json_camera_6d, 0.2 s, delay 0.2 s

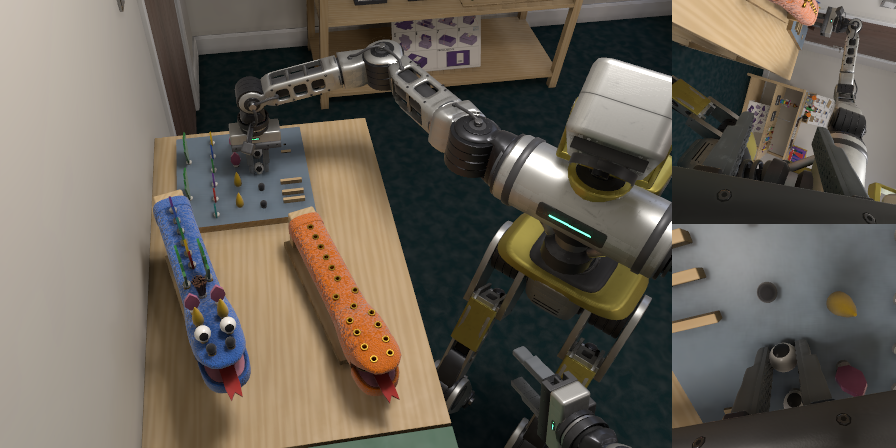R -182 -136 1524, -1 66 75, -99 12 -11, 22. L 288 227 1001, -38 -46 80, -11 -84 -54, 56. Base. Camera 1107, 1 -65 -76
{"right": {"position": [-0.182, -0.136, 1.524], "rotation": [0.165, 0.744, -0.648, -0.986, 0.120, -0.113], "gripper": 0.022}, "left": {"position": [0.288, 0.227, 1.001], "rotation": [-0.920, 0.289, -0.265, -0.109, -0.837, -0.537], "gripper": 0.056}, "base": [0.000, 0.000, 0.000]}

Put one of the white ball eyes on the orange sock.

{"right": {"position": [-0.174, -0.138, 1.476], "rotation": [0.173, 0.748, -0.641, -0.985, 0.126, -0.118], "gripper": 0.000}, "left": {"position": [0.288, 0.227, 1.001], "rotation": [-0.920, 0.289, -0.265, -0.109, -0.837, -0.537], "gripper": 0.056}, "base": [0.000, 0.000, 0.000]}
